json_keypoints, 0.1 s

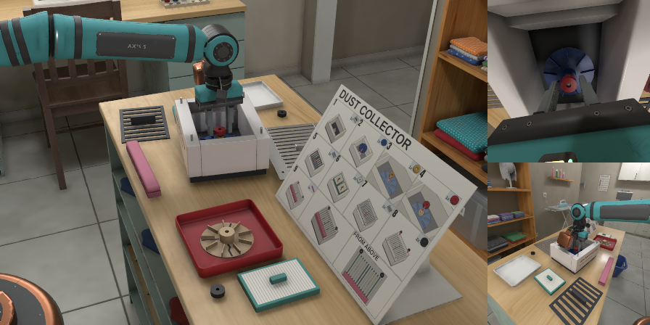R 707 -314 77, 0 0 -100, -91 42 0, 39. Camera -144 -1240 775, 60 59 -54, 70 -71 1
{"arm": {"points": [706.9, -314.0, 197.1, 734.0, -326.9, 77.2, 680.6, -301.9, 77.0]}}

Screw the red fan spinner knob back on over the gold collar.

{"arm": {"points": [706.4, -314.1, 197.7, 735.4, -306.9, 77.8, 678.2, -321.2, 77.6]}}
